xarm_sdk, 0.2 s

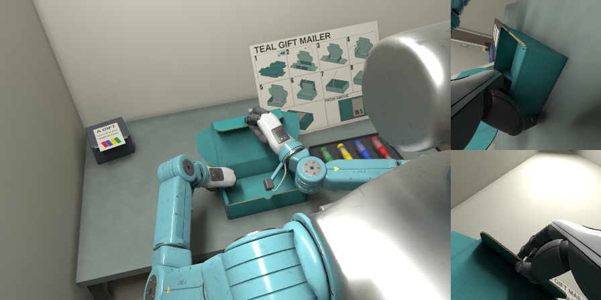R 592 83 1031, 89 23 -40, 39 11 92, 0, tips 16 41 122, 22 56 125, 4 55 126. L 550 191 868, 51 -4 -86, 5 100 -1, 4, tips 13 -36 123, 21 -55 123, 5 -55 126. Base. Camera -176 325 1666, 73 -16 -67, -28 -96 -7
right.set_servo_cartesian([591.6, 83.2, 1030.9, 113.7, 0.2, 104.8])
right.set_gripper_position(0)
right.move_thumb(15.8, 41.1, 122.5)
right.move_index(22.0, 55.8, 125.5)
right.move_middle(3.8, 55.0, 125.7)
left.set_servo_cartesian([550.1, 191.4, 868.2, -179.3, 30.9, 177.3])
left.set_gripper_position(33)
left.move_thumb(12.9, -36.4, 123.5)
left.move_index(20.7, -55.3, 123.0)
left.move_middle(4.8, -55.1, 125.7)
base.move(0.0, 0.0, 0.0)

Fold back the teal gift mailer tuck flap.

right.set_servo_cartesian([594.0, 83.7, 1011.1, 107.5, 0.0, 105.0])
right.move_thumb(17.1, 54.0, 116.9)
right.move_index(20.2, 44.3, 121.1)
right.move_middle(4.5, 45.7, 121.6)
left.set_servo_cartesian([550.2, 193.5, 855.5, -179.8, 29.7, 177.0])
left.set_gripper_position(0)
left.move_thumb(16.7, -55.4, 116.6)
left.move_index(20.8, -49.5, 121.2)
left.move_middle(5.1, -44.6, 120.8)
base.move(-0.1, 0.0, 0.0)
